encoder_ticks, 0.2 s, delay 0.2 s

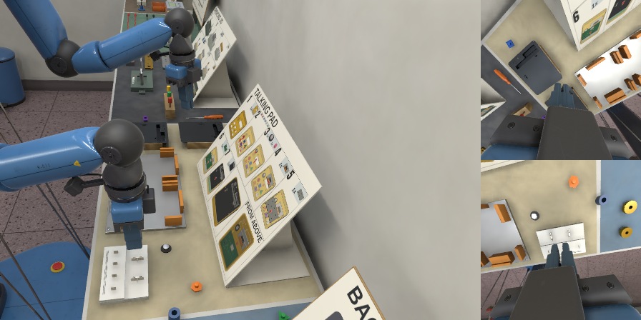R joints 19 -4 118 0 -111 -18, 390 -321 104, 5 -2 -100, -1 -100 2, 8. L joints -11 18 102 2 -112 -37, 538 121 161, 11 -5 -99, -74 -67 -5, 3. Torso joints 731. Base. Camera 420 -825 667, 24 77 -58, 97 -22 12
2261,2001,3394,2048,781,1840,8,1923,2248,3204,2067,772,1632,3,731,0,0,2048

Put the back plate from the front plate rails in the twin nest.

2262,2001,3394,2048,781,1839,9,1929,2204,3235,2064,774,1433,6,731,0,0,2048
